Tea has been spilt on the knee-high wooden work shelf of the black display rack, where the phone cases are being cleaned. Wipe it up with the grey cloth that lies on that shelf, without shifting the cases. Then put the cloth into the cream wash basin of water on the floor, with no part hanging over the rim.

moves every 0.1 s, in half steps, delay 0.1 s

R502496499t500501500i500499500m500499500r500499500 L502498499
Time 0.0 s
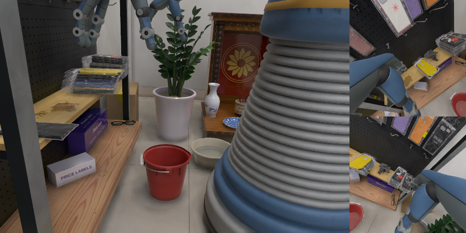C520 R488515557500600500401500516153t526483696i537667699m507668700r478668694e534345584 L461514443500600500599500484154t526517696i537333698m507332700r478331694e494343407

R497496492t500509502i500491501m500491500r500491500 L504496491
R491498482t500511502i500487501m500488500r500488500 L508496479
R481502462500498500500t500516501i500486501m500488500r500488500 L516494454
R469504444500496500500t500512500i500488500m500488500r500488500 L525492432
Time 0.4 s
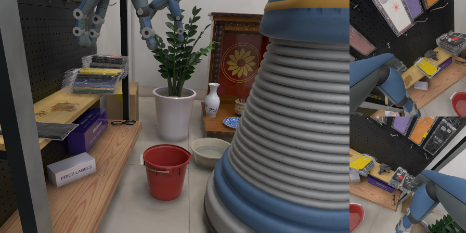C520 R487515555500600499401500516139t527492698i537656700m507658700r478658694e534345584 L462514441500600499599500484154t526517696i537333698m507332700r478331694e494342406

R458506427501494502500t500510500i500489500m500488500r500488500 L533490407
R452506417501494502500t500511500i500489500m500488500r500488500 L541490389
R450508414501494502500t500512500i500489500m500488500r500488500 L546490378
R449506412500494500500t500510500i500489500m500488500r500488500 L549490372
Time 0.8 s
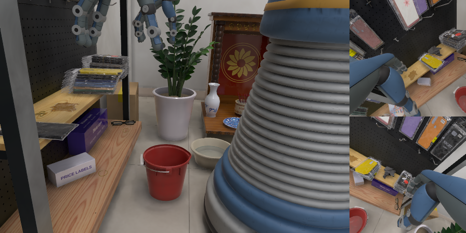C520 R479517543500600500401500513109t527507698i537641700m507643700r478644694e527347574 L467512425499600500599501483154t526517696i537333698m507332700r478331694e492341395

R450508414500494500500t500509500i500496500m500495500r500495500 L549490372
R451508412501494502500t500502500i500496500m500495500r500495500 L549490372
R450508414499494503500t500502500m500497500e464524428 L547490373
R448508415499494503500t500498500i500499500m500499500e468526431 L547490373
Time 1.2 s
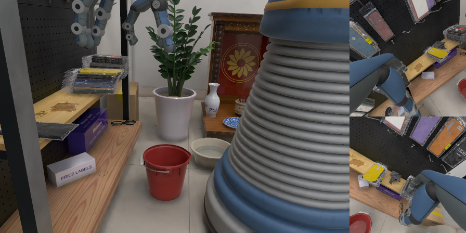C520 R470519528501600500401501510092t527516698i537633700m507635700r478635694e519349559 L475511403499600500599501483154t526517696i537333698m507332700r478331694e490341375

R447512420499494503500t500507500i500496500m500498500e471532436 L546488371
R441516426499494503500t500502500i500499500 L548488370
R439522434t500506500i500496500m500497500 L549488372
R437528445499496503500t500499500i500501500m500499500 L547488373
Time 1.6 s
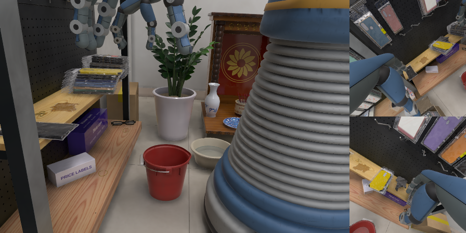C520 R460522514501600500400501507086t527519698i537630700m507632700r478633694e513352546 L483509381499600501599501483154t526517696i537333698m507332700r478331694e493340354

R435532458 L547488373e546486390
R434536471i500502500m500501500 L547488373
R433538481 L545488381
R434540490 L541490393
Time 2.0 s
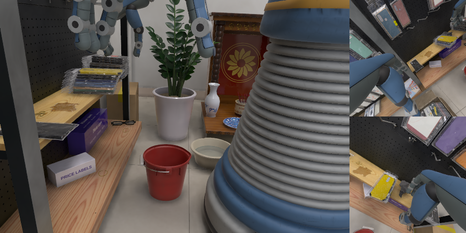C520 R449529506502600500400502505086t527519698i537631700m507632700r478633694e510359536 L491507359499600501599501483154t526517696i537333698m507332700r478331694e501338332

R436542493 L533492415
R438542497 L526494436
R446536497 L515494460
R456526502
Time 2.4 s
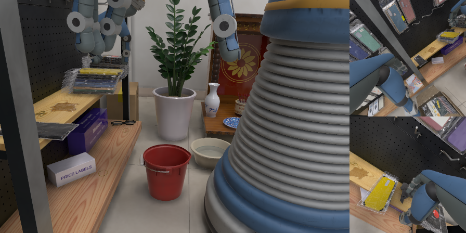C520 R437537504502600500400502505087t527519698i537631700m507632700r478633694e507369530 L497506345500600501599501483154t526517696i537333698m507332700r478331694e510336319

R473516503
R488506503
R498500504500500504500
hold
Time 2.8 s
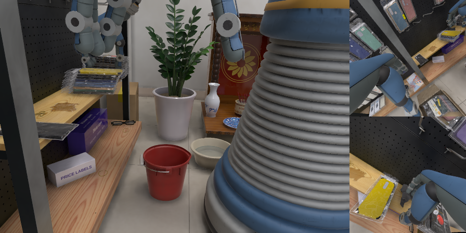C520 R432540504501600500400501505087t527519698i537631700m507632700r478633694e506374527 L497506343500600500599500484154t526517696i537333698m507332700r478331694e511335319

hold
hold
hold
hold
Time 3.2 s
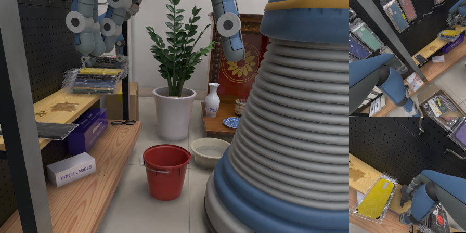C520 R432540504500600500400500505087t527519698i537631700m507632700r478633694e506375528 L497506343500600500599500484154t526517696i537333698m507332700r478331694e511335319

R503496505 L503494501
L503492501
R503494505
hold
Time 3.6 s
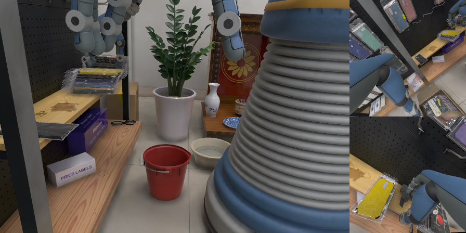C520 R432540504500600500400500505087t527519698i537631700m507632700r478633694e506375529 L497505343500600500599500484154t526517696i537333698m507332700r478331694e511335319

hold
hold
R492502503501500502500
R482510502500500504500
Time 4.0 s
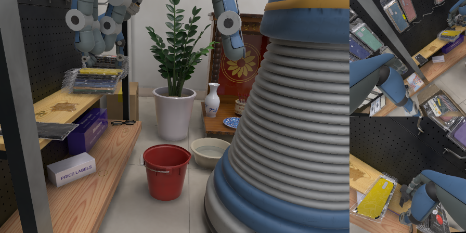C520 R432540505500600500400500505087t527519698i537631700m507632700r478633694e507374529 L497505343500600500599500484154t526517696i537333698m507332700r478331694e511335319

R469520500500500507500
R464530499500500507500
R466536498500500507500
R474540500
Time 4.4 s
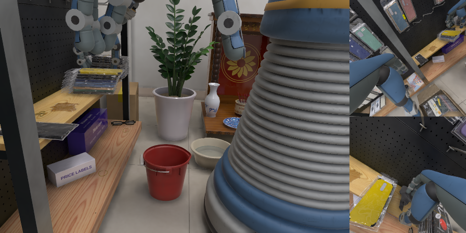C520 R427544505497600500400497505087t527519698i537631700m507632700r478633694e506380528 L497505343500600500599500484154t526517696i537333698m507332700r478331694e511335319

R487540499
R497538502500500504500
R501534502
R501528502
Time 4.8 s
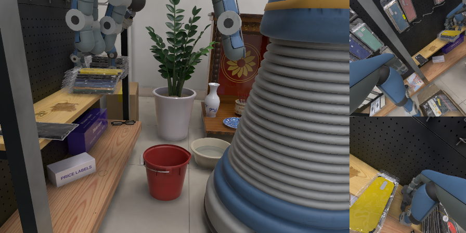C520 R424551504496600501400496505087t527519698i537631700m507632700r478633694e506389527 L497505343500600500599500484154t526517696i537333698m507332700r478331694e511335319

R503518501
L501498502
hold
hold
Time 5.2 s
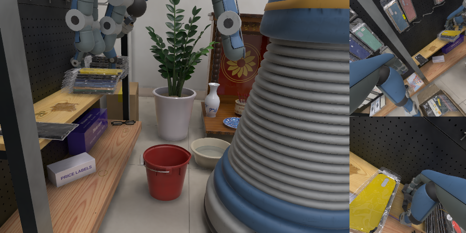C520 R424555504495600501400495505087t527519698i537631700m507632700r478633694e507393527 L497506343500600500599500484154t526517696i537333698m507332700r478331694e511335319

hold
hold
hold
hold
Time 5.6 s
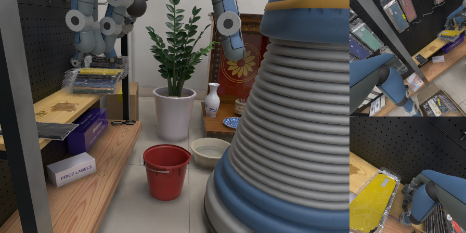C520 R424555504495600501400495505087t527519698i537631700m507632700r478633694e507393527 L497506343500600500599500484154t526517696i537333698m507332700r478331694e511335319

R502496499
hold
hold
hold
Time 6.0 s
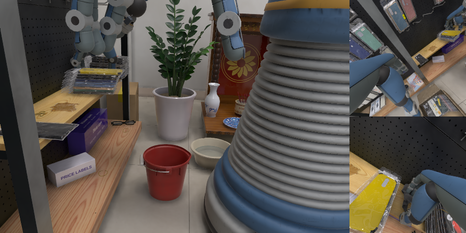C520 R424555504495600501400495505087t527519698i537631700m507632700r478633694e507393527 L497506343500600500599500484154t526517696i537333698m507332700r478331694e511335319

Rt500504500i500496500m500496500r500496500
Rt500505500i500495500m500495500r500495500
Ri500495500m500495500r500495500
Rt500504500i500495500m500495500r500495500
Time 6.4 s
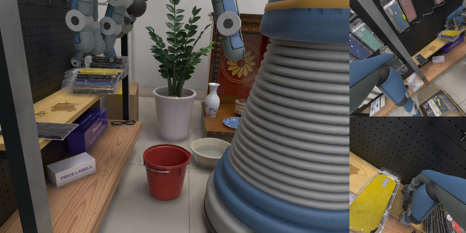C520 R424555504495600501400495505080t527522698i537627700m507628700r478629694e507393527 L497506343500600500599500484154t526517696i537333698m507332700r478331694e511335319

Rt500503500i500495500m500495500r500495500
Rt500504500i500495500m500495500r500495500
Rt500504500i500494500m500495500r500495500
Rt500504500i500494500m500495500r500495500
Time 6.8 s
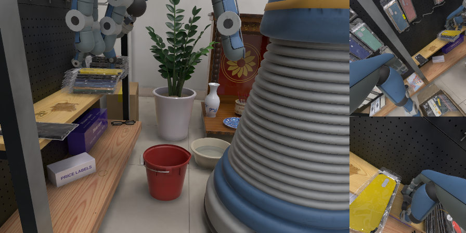C520 R424555504495600501400495505070t527526698i537622700m507622700r478623694e507393527 L497506343500600500599500484154t526517696i537333698m507332700r478331694e511335319

Rt499504500i500494500m500495500r500495500
Rt499504500i500494500m500495500r500495500
Rt500505500i500494500m500495500r500495500
Rt500505500i500494500m500495500r500495500
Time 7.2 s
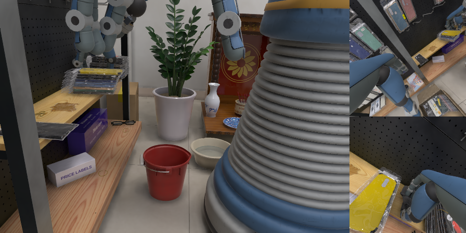C520 R424555504495600501400495505058t526531698i537614700m507616700r478617694e507393527 L497506343500600500599500484154t526517696i537333698m507332700r478331694e511335319

Rt500505500i500494500m500495500r500495500
Rt500505500i500494500m500495500r500495500
Rt500506500i500494500m500495500r500495500
Rt500506500i500494500m500495500r500495500
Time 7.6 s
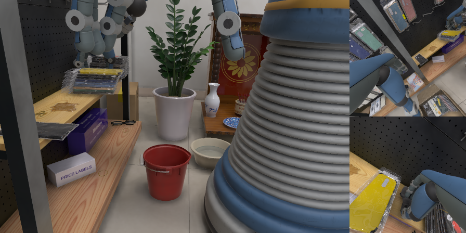C520 R424555504495600501400495505046t527536698i537607700m507610700r478611694e507393527 L497506343500600500599500484154t526517696i537333698m507332700r478331694e511335319

Rt500506500i500494500m500495500r500495500
Rt500506500i500494500m500495500r500495500
Rt500506500i500494500m500495500r500495500
Rt500506500i500494500m500495500r500495500
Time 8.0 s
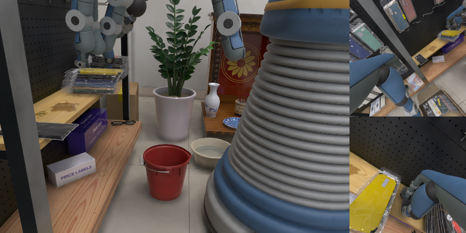C520 R424555504495600501400495505032t527544699i537599700m507604700r478605694e507393527 L497506343500600500599500484154t526517696i537333698m507332700r478331694e511335319

Rt500506500i500494500m500495500r500495500
Rt500506500i500494500m500495500r500495500
Rt499506500i500493500m500495500r500495500
Rt499506500i500493500m500495500r500495500
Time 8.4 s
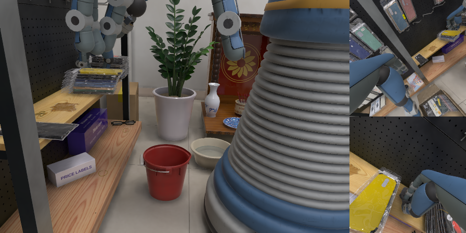C520 R424555504495600501400495505018t527551699i537592700m507597700r478598694e507393527 L497506343500600500599500484154t526517696i537333698m507332700r478331694e511335319

Rt500507499i500493499m500495499r500495500
Rt500507499i500493499m500495499r500495500
Rt500506500i500493500m500495500r500495500
Rt500505500r500495500
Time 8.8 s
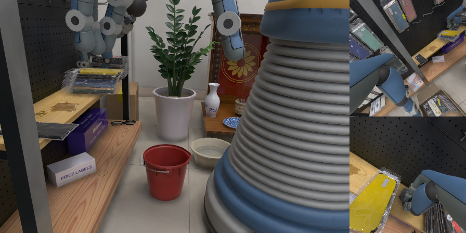C520 R424555504495600501400495505003t527558698i537584700m507591699r478592694e507393527 L497506343500600500599500484154t526517696i537333698m507332700r478331694e511335319

Rt500505500m500496501r500495500
Rt500508499m500495500r500495500
Rt500503499m500495500r500495500
Rm500494499r500495500
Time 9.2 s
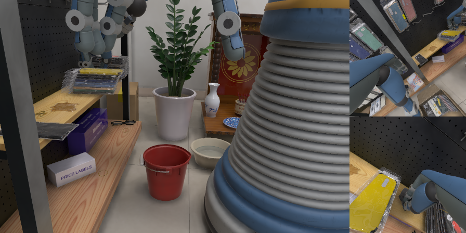C520 R424555504495600501400495505000t526560699i537584701m507586700r478586694e507393527 L497506343500600500599500484154t526517696i537333698m507332700r478331694e511335319

Rt500504499m500498500r500495500
Rt502517495i500490496m500498498
Rt503529491i499484494m500496497
Rt504537485i499478491m500493495
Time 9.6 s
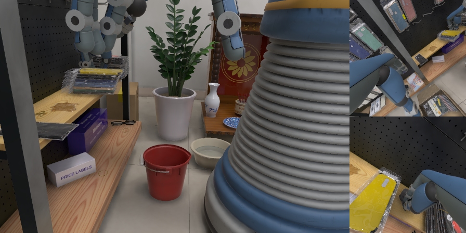C520 R424555504495600501400495505000t526561699i537584701m507583699r478581694e507393527 L497506343500600500599500484154t526517696i537333698m507332700r478331694e511335319

Ri498477491
R501498502
R501498502499500503500
R499498503
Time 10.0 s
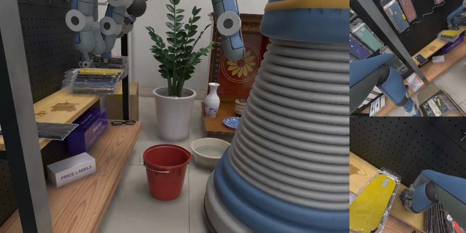C520 R424555504495600501400495505000t525564698i537585701m507582697r478580694e507393527 L497506343500600500599500484154t526517696i537333698m507332700r478331694e511335319

R499498503499500503500
R498496501499500503500
R498496501499500503500
hold
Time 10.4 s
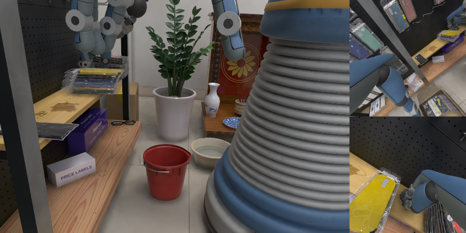C520 R423555504493600500400493505000t525564698i537585701m507582697r478580694e507394528 L497506343500600500599500484154t526517696i537333698m507332700r478331694e511335319

R499498503499500503500
R498498501
R498498501500500504500
R498496501
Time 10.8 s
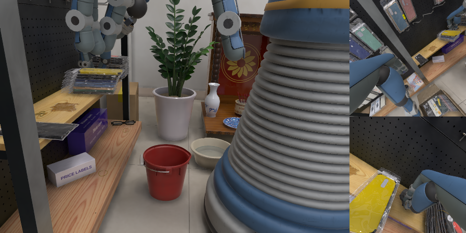C520 R423555504492600500400492505000t525564698i537585701m507582697r478580694e507394528 L497506343500600500599500484154t526517696i537333698m507332700r478331694e511335319

hold
R498496501499500503500
R498498501499500503500
R498498501
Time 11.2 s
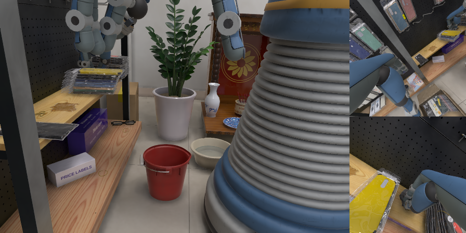C520 R422555504490600501401490505000t525564698i537585701m507582697r478580694e507395529 L497506343500600500599500484154t526517696i537333698m507332700r478331694e511335319

R498496501499500503500
R498496501
R498496501499500503500
R499498503500500504500
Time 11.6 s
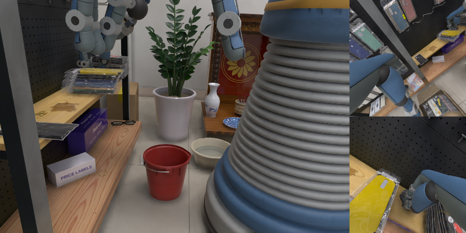C520 R421555504489599501401489505000t525564698i537585701m507582697r478580694e507396529 L497506343500600500599500484154t526517696i537333698m507332700r478331694e511335319

R499496503
R499498503
R498498501499500503500
R498498501
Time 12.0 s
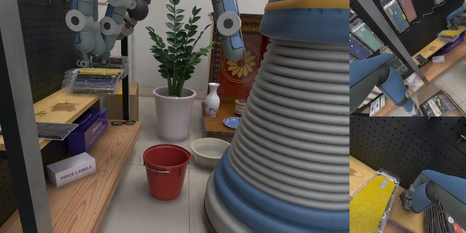C520 R421555504487599501401487505000t525564698i537585701m507582697r478580694e507396530 L497506343500600500599500484154t526517696i537333698m507332700r478331694e511335319

R498498501499500503500
hold
R499496503499500503500
R499496503
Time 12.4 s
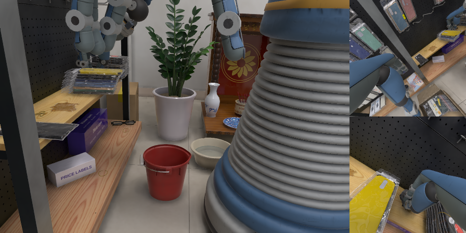C520 R420555504486599501401486505000t525564698i537585701m507582697r478580694e507397530 L497506343500600500599500484154t526517696i537333698m507332700r478331694e511335319

R499496503500500504500
hold
hold
R504488500
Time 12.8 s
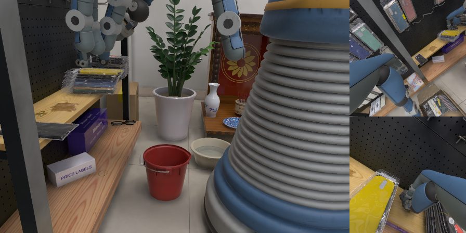C520 R419555504484599501401484505000t525564698i537585701m507582697r478580694e507398530 L497506343500600500599500484154t526517696i537333698m507332700r478331694e511335319

R509474499499500503500e499488506
R514454500499500506500e498470515
R522440500500500507500e497456518
R528430499501500509500e497450518
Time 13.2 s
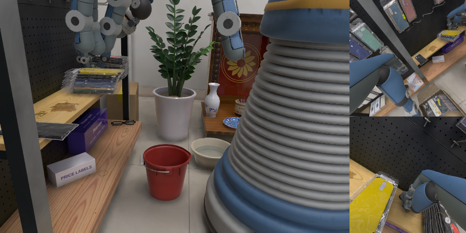C520 R421550504482598501402482505000t525564698i537585701m507582697r478580694e507395532 L497506343500600500599500484154t526517696i537333698m507332700r478331694e511335319

R538426500502500511500
R552422500500500512500
R563420498500500514500
R574420498500500514500
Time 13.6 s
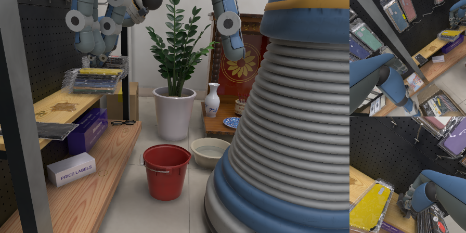C520 R427537504474596502404474505000t525564698i537585701m507582697r478580694e507384536 L497506343500600500599500484154t526517696i537333698m507332700r478331694e511335319

R579424497500498514500
R576430497500498512500
R567438497500500512500
R551452498500500507500
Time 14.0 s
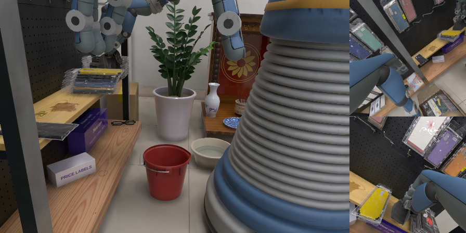C520 R440524503464593502407464504000t525564698i537585701m507582697r478580694e508374540 L497506343500600500599500484154t526517696i537333698m507332700r478331694e511335319

R538466500499500506500
hold
R510492501
hold
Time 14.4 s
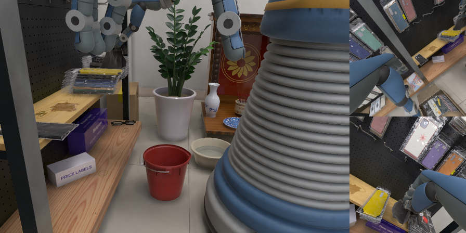C520 R446518503460592502408460505000t525564698i537585701m507582697r478580694e509370541 L497506343500600500599500484154t526517696i537333698m507332700r478331694e511335319

hold
hold
hold
hold
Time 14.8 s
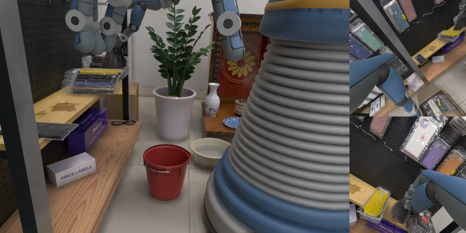C520 R446518503461592502408461505000t525564698i537585701m507582697r478580694e509370542 L497506343500600500599500484154t526517696i537333698m507332700r478331694e511335319

hold
hold
hold
hold
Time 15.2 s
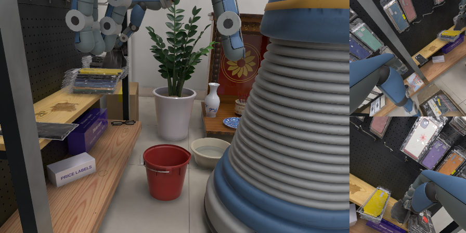C520 R446518503461592502408461505000t525564698i537585701m507582697r478580694e509370542 L497506343500600500599500484154t526517696i537333698m507332700r478331694e511335319

hold
hold
R509486499
R518472495500498500500
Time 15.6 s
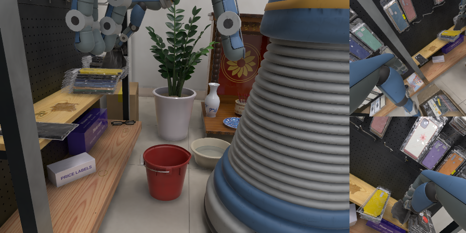C520 R446518503461592502408461505000t525564698i537585701m507582697r478580694e509370542 L497506343500600500599500484154t526517696i537333698m507332700r478331694e511335319

R533450488500496500500
R545434478500494500500
R552426455500494500500e507442486
R551430427500492500500e505448466
